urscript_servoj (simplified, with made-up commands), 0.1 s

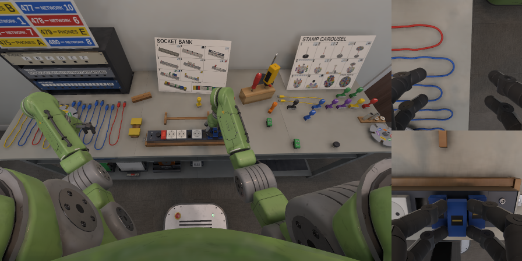R joints -12 -11 60 51 136 126 -124, 498 -106 77, 0 0 -100, 3 -100 0, 20, tips 18 -17 147, 18 19 146, -18 18 146, -18 -18 146. L joints 40 -2 60 48 50 -134 8, 435 493 125, 0 0 -100, -100 3 0, 74, tips 18 45 146, 18 -45 147, -18 -45 147, -18 45 147. Torso joints 748. Base. Camera 99 0 797, 49 -1 -87, -2 -100 0
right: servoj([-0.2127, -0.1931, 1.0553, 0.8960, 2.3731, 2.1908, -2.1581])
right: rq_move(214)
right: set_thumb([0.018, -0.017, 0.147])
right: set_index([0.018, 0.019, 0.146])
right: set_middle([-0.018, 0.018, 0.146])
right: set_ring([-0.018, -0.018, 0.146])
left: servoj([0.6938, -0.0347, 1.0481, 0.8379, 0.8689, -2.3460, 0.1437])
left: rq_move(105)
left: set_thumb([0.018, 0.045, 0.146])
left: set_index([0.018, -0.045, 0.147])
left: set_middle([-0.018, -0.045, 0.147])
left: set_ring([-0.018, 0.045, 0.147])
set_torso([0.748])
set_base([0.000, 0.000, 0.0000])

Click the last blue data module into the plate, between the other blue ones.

right: servoj([-0.2125, -0.1893, 1.0411, 0.8971, 2.3824, 2.1758, -2.1489])
right: rq_move(244)
right: set_thumb([0.018, -0.011, 0.144])
right: set_index([0.018, 0.012, 0.144])
right: set_middle([-0.018, 0.012, 0.144])
right: set_ring([-0.018, -0.012, 0.144])
left: set_index([0.018, -0.044, 0.146])
set_base([0.000, 0.000, 0.0001])
